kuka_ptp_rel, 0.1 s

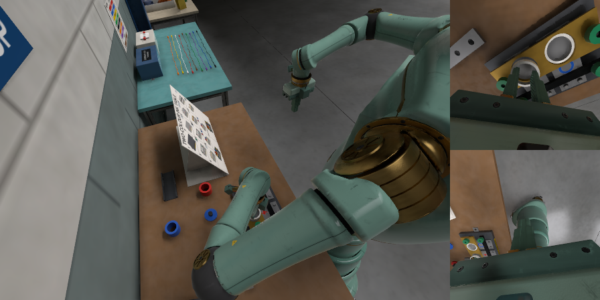R joints 80 41 -94 116 108 -101 127, 375 -156 233, 0 0 -100, -35 -94 0, 0. L joints 38 57 -83 121 69 -87 110, 262 242 64, 0 0 -100, 27 -96 0, 22. Torso joints 511. Base. Camera 56 500 806, 51 -41 -76, -71 -70 -10

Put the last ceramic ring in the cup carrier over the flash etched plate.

L: PTP_REL {A1 0.01, A2 -0.12, A3 -0.04, A4 -0.35, A5 0.23, A6 0.02, A7 -0.23}
L: GRIP(25.0)
